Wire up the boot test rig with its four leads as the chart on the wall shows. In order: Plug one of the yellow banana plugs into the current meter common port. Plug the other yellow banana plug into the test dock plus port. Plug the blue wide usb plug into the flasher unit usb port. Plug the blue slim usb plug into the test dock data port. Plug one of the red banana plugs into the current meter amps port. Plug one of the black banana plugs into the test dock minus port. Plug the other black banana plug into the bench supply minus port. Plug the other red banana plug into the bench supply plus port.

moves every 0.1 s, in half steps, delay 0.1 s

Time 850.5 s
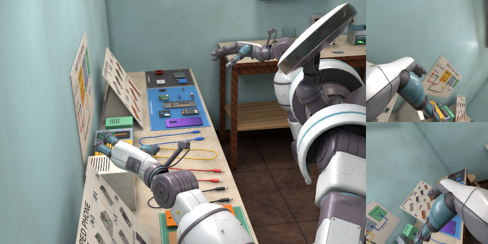C525 R537646706410531468466499594119t521486652i530630654m506630655e625740679 L459648531490521597595530504119t521513652i530370654m506370654e557693399

hold
Ri499500500m500498500
Ri497500500m500476498
Ri494500500m501446482
Ri493500499m502433454
Rm502451448
Rm502478462
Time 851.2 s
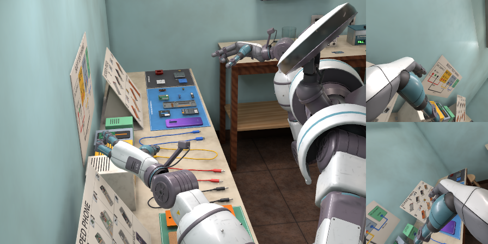C525 R537646706410531468466499594090t521486652i523627654m507566624e625740679 L459648531490521597595530504119t521513652i530370654m506370654e557693399

hold
Rm501498492
Ri499499500m500500494
Rt500503501i499496500 L506498487498498499500
Rt500507501i500493500m500500498 L515496463495494496500
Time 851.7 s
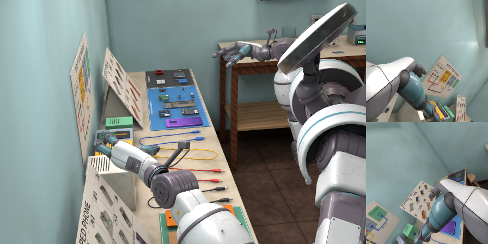C525 R537647706410531468466499594082t521486652i522623655m509555594e625740679 L459648531490521597595530504119t521513652i530370654m506370654e557693399

Rt500510501i500493499 L523494441492490494500e559466464
Rt500511501i500493499 L529492431491486492500e565498479
Rt500510500i500493499 L529492428489482488500e561536496
Rt500511500i500492500 L533492420486478486500e562538500
Rt500511500i500490496 L537490409483474483500e564524496
